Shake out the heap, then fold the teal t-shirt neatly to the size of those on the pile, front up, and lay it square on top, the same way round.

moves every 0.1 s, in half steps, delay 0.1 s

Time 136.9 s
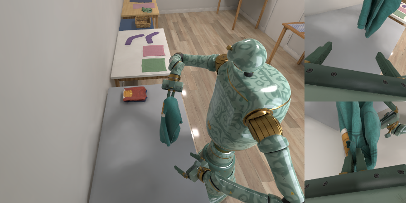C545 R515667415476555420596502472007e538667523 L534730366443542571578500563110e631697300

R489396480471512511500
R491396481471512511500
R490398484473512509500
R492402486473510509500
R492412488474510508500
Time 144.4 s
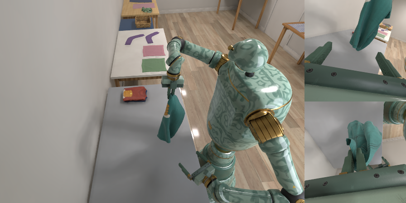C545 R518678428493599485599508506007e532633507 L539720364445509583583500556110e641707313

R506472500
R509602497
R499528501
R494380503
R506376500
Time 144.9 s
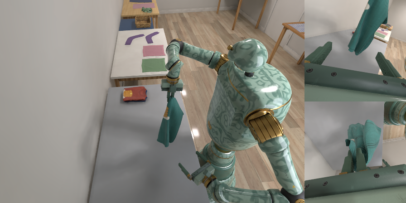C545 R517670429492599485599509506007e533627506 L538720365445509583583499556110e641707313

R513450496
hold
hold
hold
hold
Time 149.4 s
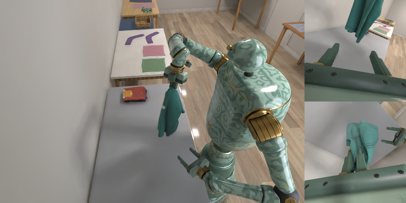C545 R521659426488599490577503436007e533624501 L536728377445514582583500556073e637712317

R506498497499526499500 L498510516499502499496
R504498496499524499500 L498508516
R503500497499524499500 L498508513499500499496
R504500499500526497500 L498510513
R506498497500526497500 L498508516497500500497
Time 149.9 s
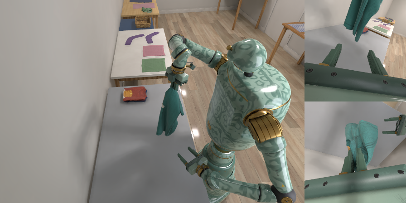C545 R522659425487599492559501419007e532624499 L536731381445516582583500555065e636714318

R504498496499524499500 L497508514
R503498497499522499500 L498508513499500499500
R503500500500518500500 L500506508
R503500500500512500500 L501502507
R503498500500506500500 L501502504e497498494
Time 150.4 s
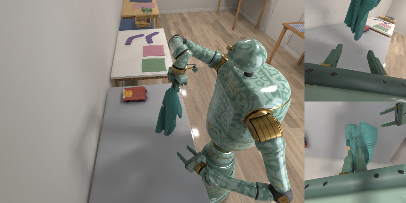C545 R523659424487599495542500409007e532624497 L535733384445517582583500555062e635715320

L500500503500500500497e497496494
Le499498499
R500500500
hold
hold
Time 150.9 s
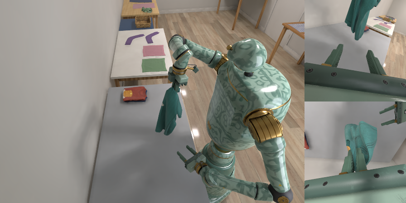C545 R523659424487599495540500408007e532623497 L535733385445517582583500555059e634715319

hold
hold
hold
hold
hold
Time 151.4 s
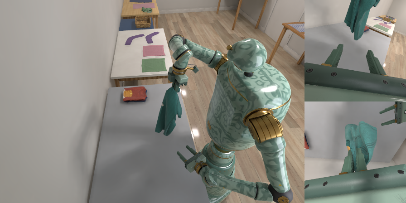C545 R523659424487599495540500408007e532623497 L535733385445517582583500555059e634715319

hold
hold
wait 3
L496504510
L491512522501502501500
L484518535
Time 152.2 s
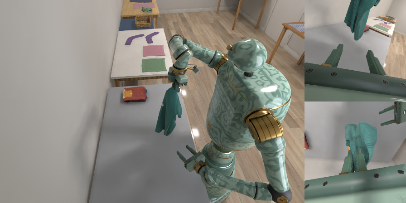C545 R523659424487599495540500408007e532623497 L534734387446517582584500555059e633716321

L479520545503502503500
L478524552504504502500
L477526555504504502497
L475526557503504503500
L475526557503504503500
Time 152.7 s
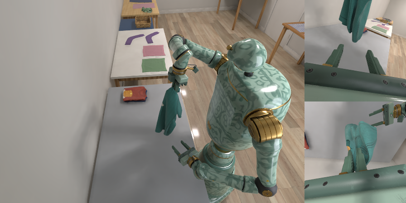C545 R523659424487599495540500409007e532623497 L527741401448512585585500552056e624724332

L475522557504504502500
L473518559506506503500
L472512560
L470506559503504503500
L472500554
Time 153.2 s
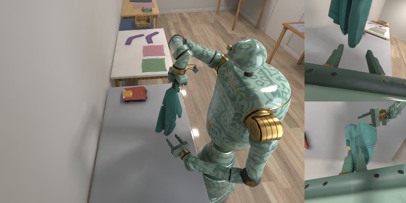C545 R523659424487599495540500408007e532623497 L518745418452507588588500548056e613729345

L473498550
L479498539
L487500529
L493500515
hold
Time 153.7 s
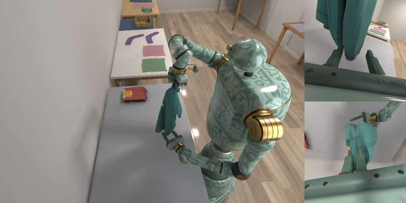C545 R523659424487599495540500409007e532623497 L514745427452507588588500548056e607730352

hold
hold
hold
L494496506
L490492512500500500460
L493494510500500500460
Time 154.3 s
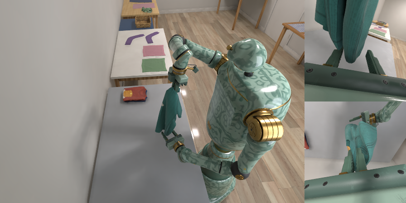C545 R523659424487599495540500408007e532623497 L513745428452507588588500548038e606730352

L497498503500500500462
hold
hold
hold
hold
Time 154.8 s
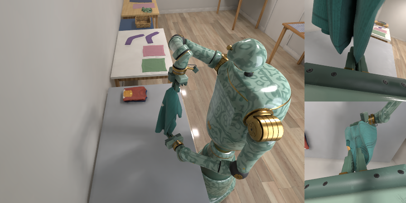C545 R523659424487599495540500408007e532623497 L512744428452507588588500548003e605730353

hold
hold
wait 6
R501500510500496500500 L503492486496498496500
R499500523500492500500 L506484469492496491500
R499504534500488500500 L508476454488496490500
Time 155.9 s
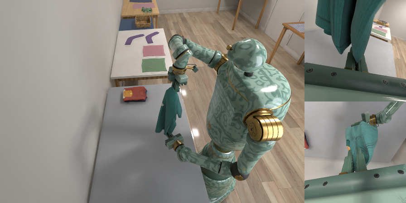C545 R522659427488599494543500410007e533624500 L513743425451511587587499549003e606730348

R499508542500484500500 L510468441485496487500e506486431
R499514548500480500500 L510458435481494483500e504484432
R499518551500478500500 L510450435479494481500e500482439
R499524551500478500500 L509444437478492480500
R499528548500478500500 L507440441478492480500
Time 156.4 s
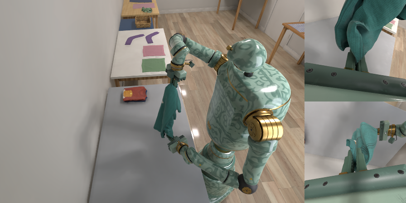C545 R522664439489599492559500419007e536628513 L516731408450534580584495555003e606725330

R499532545500476500500 L505434448476492478500
R499534542501476501500 L504430458476492478500
R498540538501478501500 L501426463478490477500e426464463
R498546535500478500500 L501422469482488476500e413456467
R499552531499478501500 L502418473482488476500e402442464
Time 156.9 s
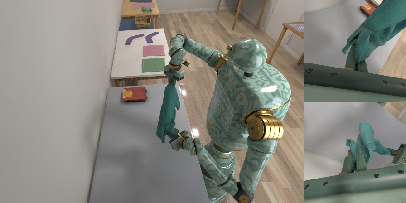C545 R521674450490599489575500434007e541636526 L517712397453559566576490564003e590716318

R499558528499478501500 L502418476481488477500e395426465
R498560524499480501500 L502416479482488478500
R499564523499482501500 L503416483485490478500
R501562518499482501500 L503420486486490480500
R500556514499484501500 L502426490486492483500
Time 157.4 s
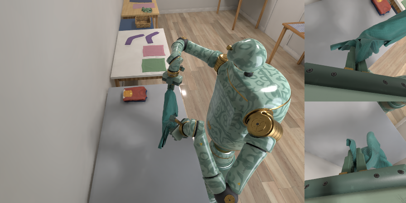C545 R521691457492599486586500449007e546646534 L518690391460576551566486574003e564691310

R500546511499488501500 L503438494489494486500
R501532507499492501500 L502454496493494490500e465442503
R501516504500494500500 L501476499
hold
hold
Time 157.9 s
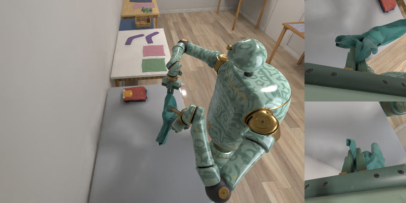C545 R521699459493599485590500456007e547650536 L518680390464582545562485577003e556678310

R501498499
hold
hold
hold
hold
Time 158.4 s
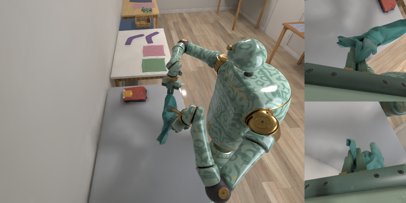C545 R521699459493599485590500456007e547650536 L518681390464582545562485577003e556678310

hold
hold
hold
hold
hold
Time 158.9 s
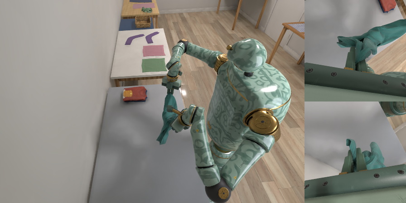C545 R521699459493599485590500456007e547650536 L518681390464582545562485577003e556678310

R500500500500500500540
R500500500500500500540
R500500500500500500540
R501500501500500500523
hold
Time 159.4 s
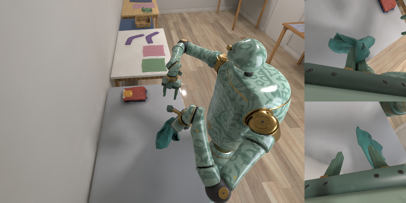C545 R521699459493599485590500456070e547650536 L518681390464582545562485577003e556678310

R501498499
R501498499
hold
R501500504499500501500 L501494501499500499500
R501498516493500504500 L501486504499498499500
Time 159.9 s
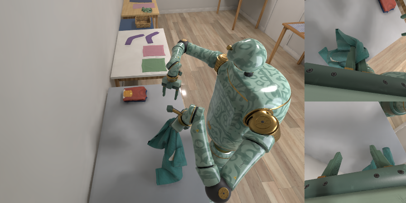C545 R521699459492598484590500456070e548650536 L518680390464582545562485577003e556678310

R502498526486500508500 L501478510499498499500
R505498537480500511500 L501468513499498499500
R506498536476500512500 L501460516497496497500
R506498524471500513500 L500460517497496497500
R504498510469498513500 L500462514499496499500
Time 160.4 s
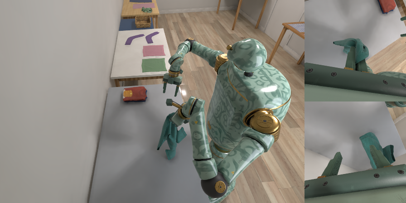C545 R522699467482591463590500456070e565654549 L518671395465584542560486579003e550668313

R504498499469498513500 L500468511499498499500
R504500493470498515500 L500472508499498499500
R504502493470496515500 L500474508499498499500
R506506492469496513500 L501476510499498499500e487478515
R506508492469496513500 L501476510499498499500
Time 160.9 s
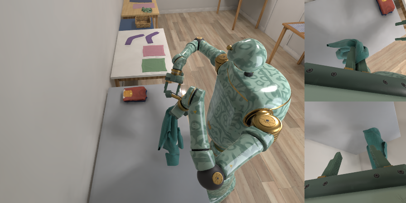C545 R523699465473575440591499458070e581656556 L518664397465585540558486580003e546659316

R509510492469496513500 L500476508
R510512490469498513500 L500476508500498500500
R509514489469498513500 L500476508499496499500
R509516489469496513500 L500476508
R509516489471496513500 L500476508499498499500
